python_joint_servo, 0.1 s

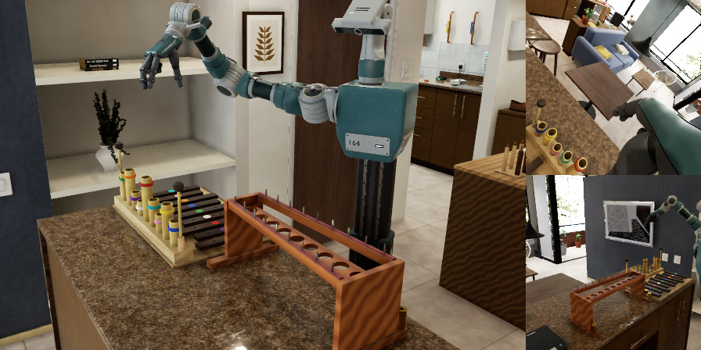R joints 58 100 -15 96 96 -90 12, 387 -501 450, 10 5 -99, 98 -16 9, 96, tips 15 -12 123, 23 106 124, 6 106 125, -10 40 66, -22 39 60. Torso joints 885. Base. Camera 1519 431 663, -83 -45 -32, -48 88 1
arm.servo_j([1.010, 1.747, -0.270, 1.675, 1.683, -1.565, 0.213])
arm.gripper.move(0.096)
arm.move_thumb(0.015, -0.012, 0.123)
arm.move_index(0.023, 0.106, 0.124)
arm.move_middle(0.006, 0.106, 0.125)
arm.move_ring(-0.010, 0.040, 0.066)
arm.move_little(-0.022, 0.039, 0.060)
torso.move(0.885)
base.move(0.000, 0.000, 0.000)

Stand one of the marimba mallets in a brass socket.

arm.servo_j([1.200, 1.743, -0.491, 1.545, 1.617, -1.528, 0.114])
arm.move_middle(0.005, 0.106, 0.125)
arm.move_little(-0.021, 0.039, 0.060)
torso.move(0.886)
